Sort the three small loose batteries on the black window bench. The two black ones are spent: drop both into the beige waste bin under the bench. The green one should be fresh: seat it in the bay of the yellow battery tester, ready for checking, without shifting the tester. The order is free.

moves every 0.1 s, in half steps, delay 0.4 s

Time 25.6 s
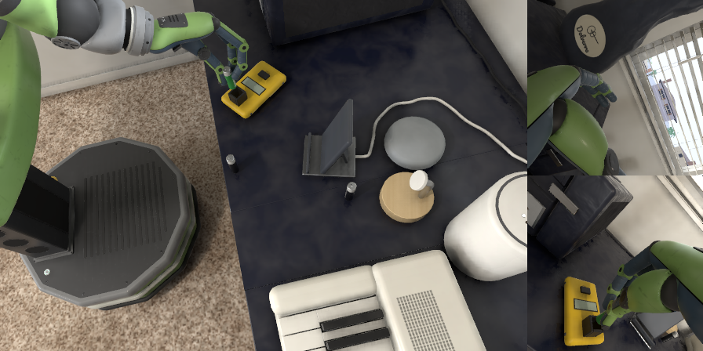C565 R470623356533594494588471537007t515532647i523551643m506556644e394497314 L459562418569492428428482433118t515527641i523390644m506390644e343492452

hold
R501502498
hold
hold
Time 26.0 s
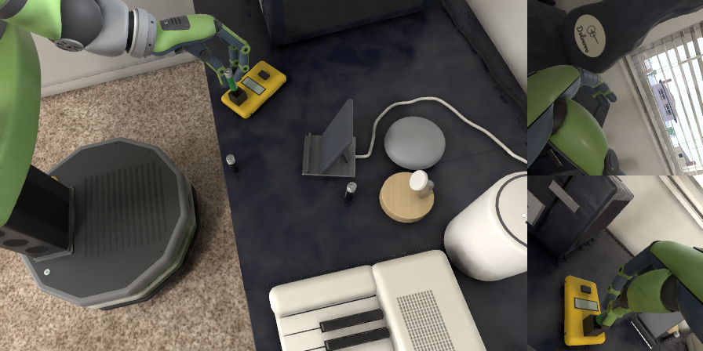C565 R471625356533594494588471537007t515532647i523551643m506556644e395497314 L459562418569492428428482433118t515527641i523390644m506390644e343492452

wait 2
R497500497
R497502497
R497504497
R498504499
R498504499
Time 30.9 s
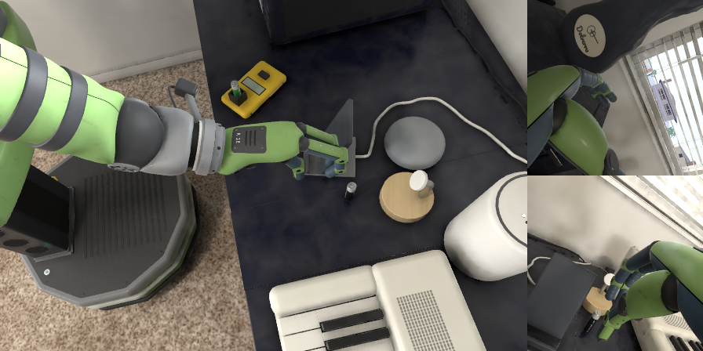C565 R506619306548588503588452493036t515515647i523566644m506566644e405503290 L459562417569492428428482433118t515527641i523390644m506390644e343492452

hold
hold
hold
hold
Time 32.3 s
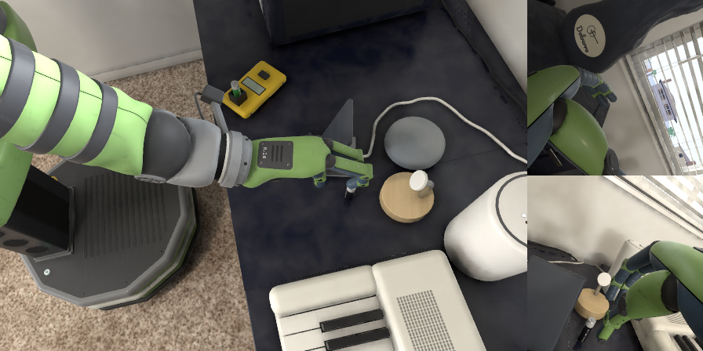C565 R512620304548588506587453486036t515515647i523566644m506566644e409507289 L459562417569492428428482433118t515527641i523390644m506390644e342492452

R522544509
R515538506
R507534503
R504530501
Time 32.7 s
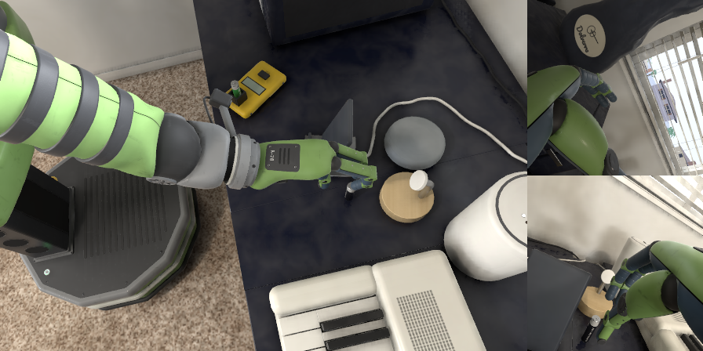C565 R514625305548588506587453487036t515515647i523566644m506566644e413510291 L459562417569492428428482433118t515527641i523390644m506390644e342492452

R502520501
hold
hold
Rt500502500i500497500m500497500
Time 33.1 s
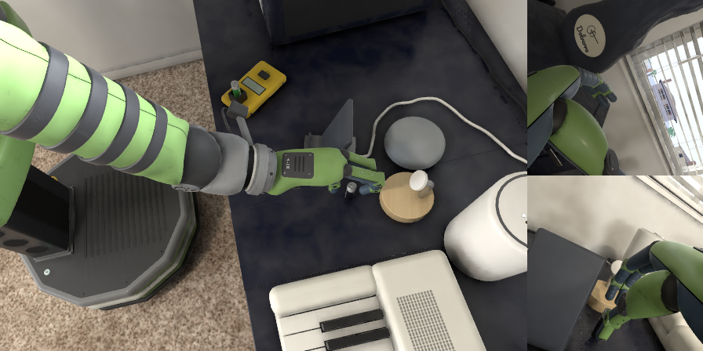C565 R518633306548588506588453487036t515515647i523566644m506566644e419516293 L459562417569492428428482433118t515527641i523390644m506390644e342492452

Rt500508500i500491500m500491500
Rt500512500i500488500m500488500
Rt500512500i500488500m500489500
Rt500504500i500494500m500494500
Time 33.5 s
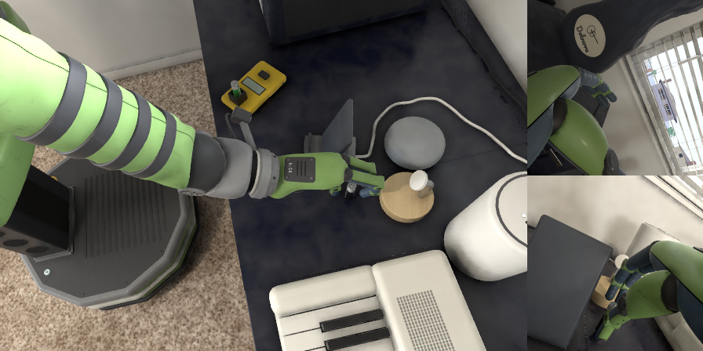C565 R518635306548588506587453487036t515515647i523566644m506566644e421518293 L459562417569492428428482433118t515527641i523390644m506390644e342492452

Rt500499500i500497500
Rt500502500i499498499m500499499
Rt500507500i499497498m500499499
Rt501511500i499495497m500498498
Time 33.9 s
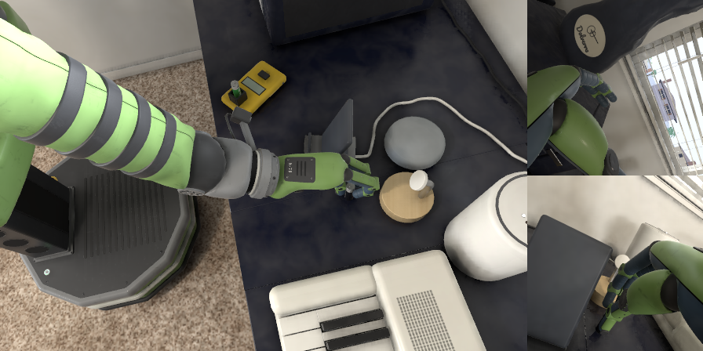C565 R518635306548588506587453487012t515527647i523554644m506554644e421518293 L459562417569492428428482433118t515527641i523390644m506390644e342492452

Rt501509500
Rt501506500i499496499m500497499
hold
hold
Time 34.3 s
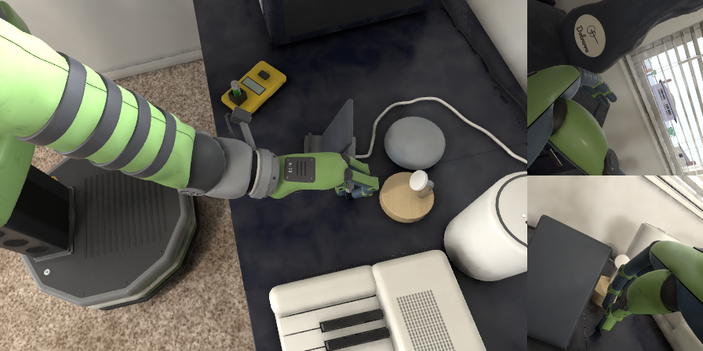C565 R518635306548588506587453487010t515527647i523552644m506553644e421518293 L459562417569492428428482433118t515527641i523390644m506390644e342492452

R487482495
R472466489
R443456480503494499500
R418460475506488500500
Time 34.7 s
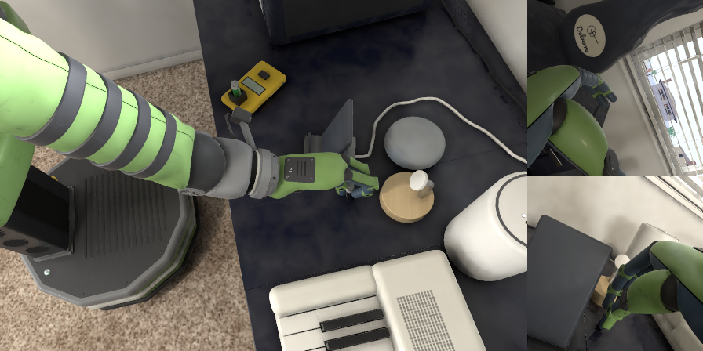C565 R518635306548588506587453487010t515528647i523552644m507553644e421518293 L459562417569492428428482433118t515527641i523390644m506390644e342492452

R397468467508482501500
R385476464510480502500t501507500
R379482464512478502500t501508500i499495498m499496498
R377486463513476505500t501509500
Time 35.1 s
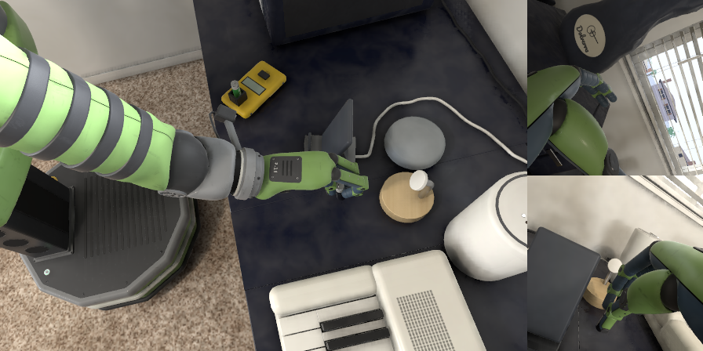C565 R512630304548587508587453488010t515528647i523552644m507553644e417514290 L459562418569492428428482433118t515527641i523390644m506390644e342492452

R376492465513476505500
R376502467513476505500i499494498
R381524475512478507500
R389546481512478509500
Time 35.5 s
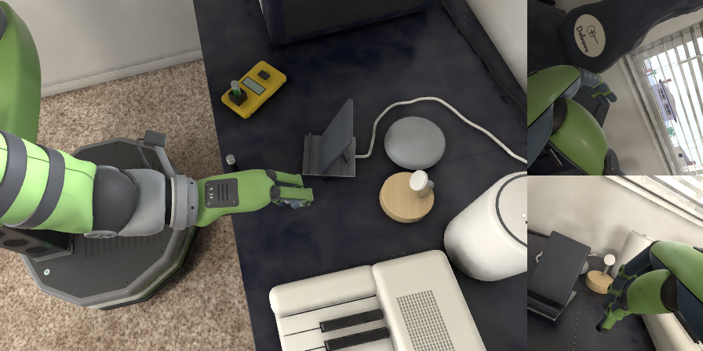C565 R492626298546587519589454496009t515528647i523552644m506553644e404506277 L459562417569492428428482433118t515527641i523390644m506390644e342492452

R404574493511482511500
R420594501511486511500e571560476
R440610511510490513500t500507499i499496498m500497499
R457616516509492510500t500505499i500497498
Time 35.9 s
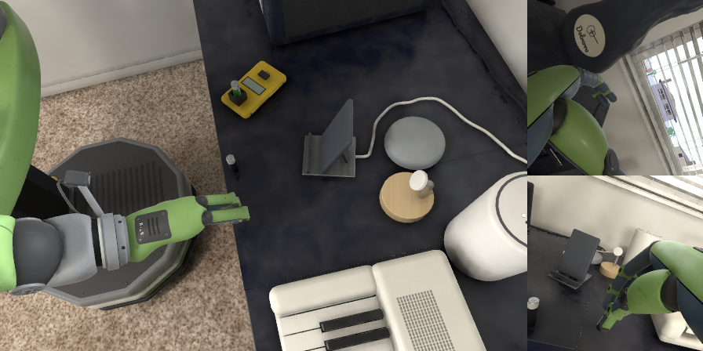C565 R470628294540586531590457506009t515528647i523552644m506552644e393503266 L459562417569492428428482433118t515527641i523390644m506390644e343492452

R471620519507496509500i500497499
R481620523505498508500
R488612525505498510500
R491602524503500508500
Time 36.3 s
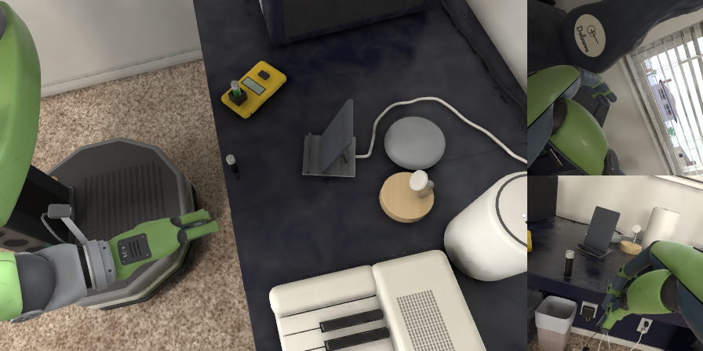C565 R456645295531586540592462511009t514528646i523552644m506553644e403512261 L459562417569492428428482433118t515527641i523390644m506390644e343493452

R495580519502500505500
R495560513500500504500
R499532508
hold
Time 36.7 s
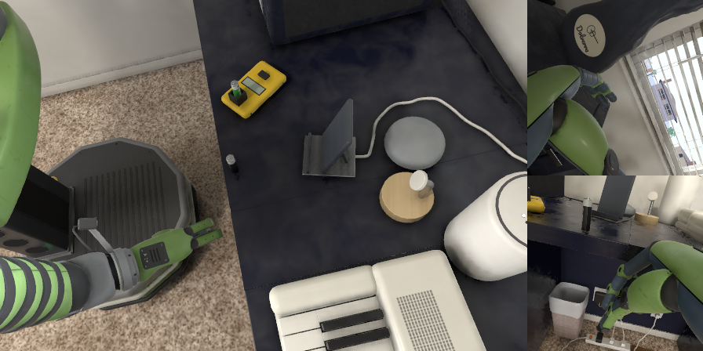C565 R452666299525586544594467511009t514529646i524552644m506553644e421533259 L459562417569492428428482433118t515527641i523390644m506390644e342492452

hold
R497498501
hold
hold
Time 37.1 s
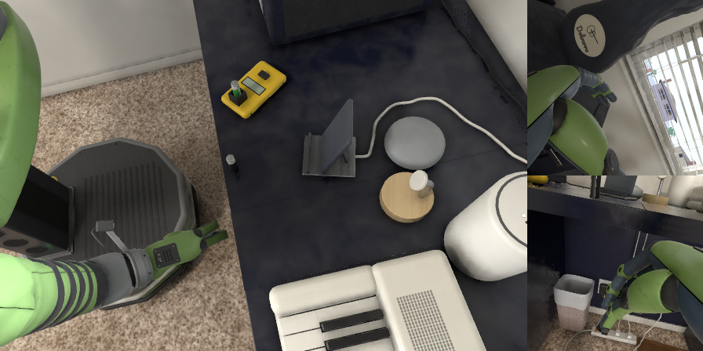C565 R452677301523587544595469511009t514529646i524552644m506553644e428546259 L459562417569492428428482433118t515527641i523390644m506390644e342492452

R498500499
R498502499
R498508499e504512506 Le492508499
R497512501e504516506 Le485512499
R497516501e502520505 L497496501e478518500
R498518499e500522500 Le477518500
R500524500e500528500 Le475522499
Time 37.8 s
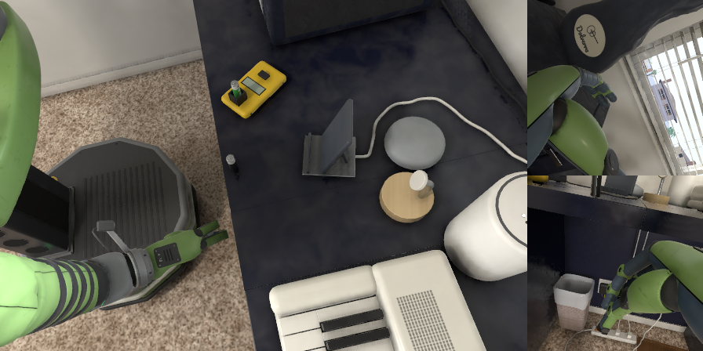C565 R452677301523587544595469511009t514529646i524552644m506553644e429547259 L459562417569492428428482433118t515527641i523390644m506390644e342492452

R500528500e500532500 Le473526498
R498532499e500536500 Le468530499
R498534499e500538500 Le466534500
R497538501e500542500 Le464538499
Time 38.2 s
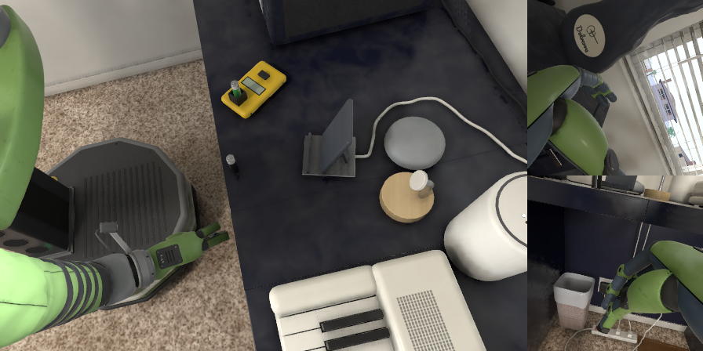C565 R452680302523587544595469511009t514529646i524552644m506553644e429550259 L459561417569492428428482433118t515527641i523390644m506390644e339495452

R497540501e500544500 Le464542499
R497544501e500548500 Le463544501
R500546500e500550500 Le463546501
R500548500e502552501 Le464548499
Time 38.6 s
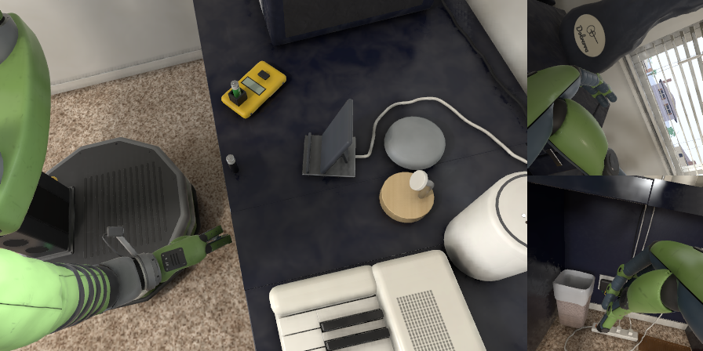C565 R452686301523587544595469511009t514529646i524552644m506553644e429556259 L459561417569492428428482433118t515527641i523390644m506390644e334500452

R500550500e502554501 Le466550500
R498550499e502554501 Le468550500
R498552499e503556499 Le470550501
R497552501e503556499 Le472550500
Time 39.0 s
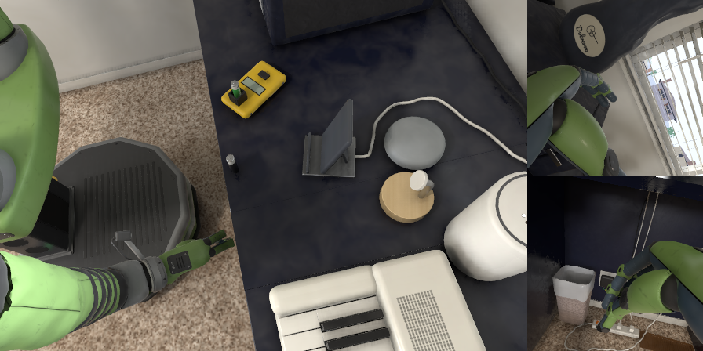C565 R452695302523587544595469511009t514529646i524552644m506553644e429564259 L459561418569492428428482433118t515527641i523390644m506390644e327508452

R497554501e504558500 Le475550499
R499550502e502556501 Le475550499
R500548500e502552501 Le477550500
R500546500e500550500 Le478550500
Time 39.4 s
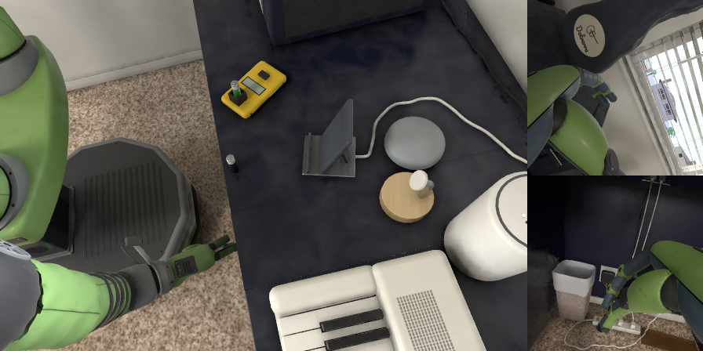C565 R452704301523587544595469511009t514529646i524552644m506553644e429574259 L459561417569492428428482433118t515527641i523390644m506390644e321517452

R498546499t501504500i499496498e500548500 Le480550501
R498546499e500550500 Le483550500
R498546499e500550500 Le483550500
R500544500t501505500e500548500 Le485550501
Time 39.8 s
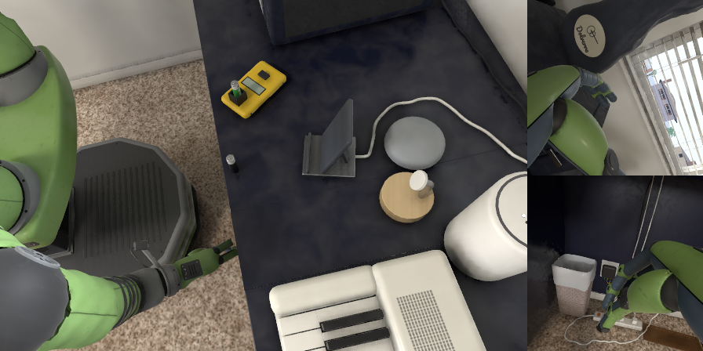C565 R452714302523587544595469511009t514529646i524552644m506553644e430584259 L459561417569492428428482433118t515527641i523390644m506390644e316526452

R500542500e500546500 Le487550501
R500540500e497544501 Le487550499
R497538501e497540501 Le489550500
R497534501e496538500 Le489548500
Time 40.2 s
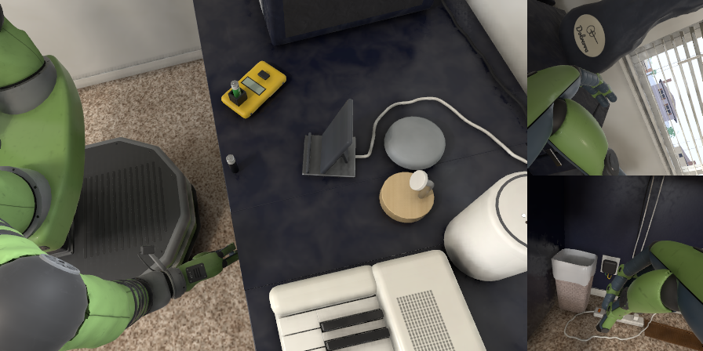C565 R452723301523587544595469511009t515528646i524551644m506553644e430592259 L459561417569492428428482433118t515527641i523390644m506390644e313535452

R497530501e497534501 Le494540500
R500526500e500530500 L497500501e496532499
R500524500e502526501 L497500501e498526499
R500520500e500524500 Le498522499
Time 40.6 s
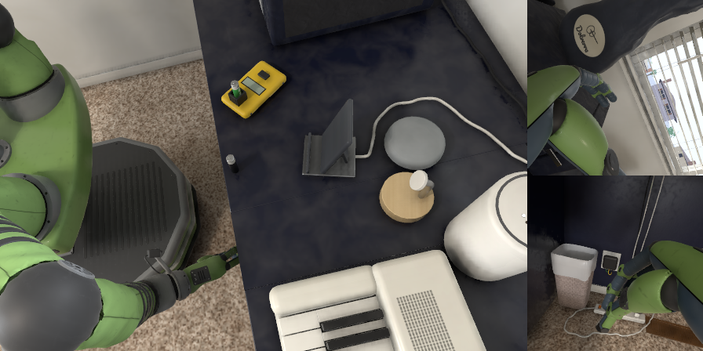C565 R452731301523587544595469511009t515528646i524551644m506552644e429600259 L459561417569492428428482433118t515527641i523390644m506390644e310544452

R498516499e500520500
R498510499e500514500
R498506499
hold
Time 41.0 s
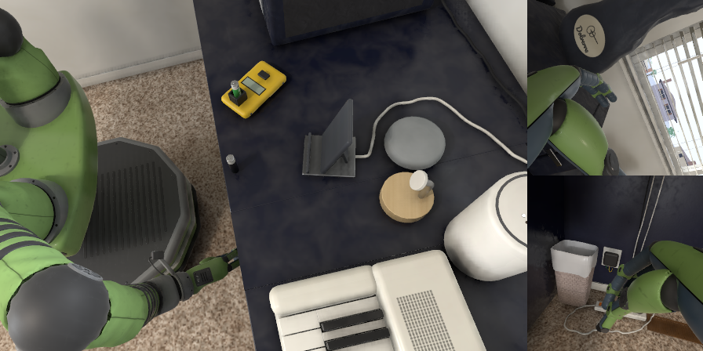C565 R452736302523587544595469511009t515528646i524551644m506552644e429605259 L459561417569492428428482433118t515527641i523390644m506390644e309551452

hold
hold
R509506516500506496500
R520512536500512489500
